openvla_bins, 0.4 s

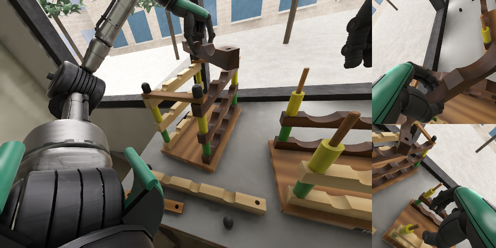R 210 -65 137, 20 77 60, 20 -63 75, 41, tips 14 19 125, 24 75 125, 6 74 125, -10 40 66, -21 39 60. L 48 -241 427, 20 77 61, -95 31 -9, 22, tips 16 -28 124, 24 -65 125, 7 -65 125, -10 -42 56, -22 -42 51. Base. Head 50 28. Camera 1196, -20 -77 -60

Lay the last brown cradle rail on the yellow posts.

128 128 128 128 128 128 109 128 128 128 128 128 128 128 128 128 128 128 128 128 128 128 122 136 123 128 127 128 19 128 128 128 128 128 128 128 128 128 128 128 128 128 128 128 128 128 128 128 128
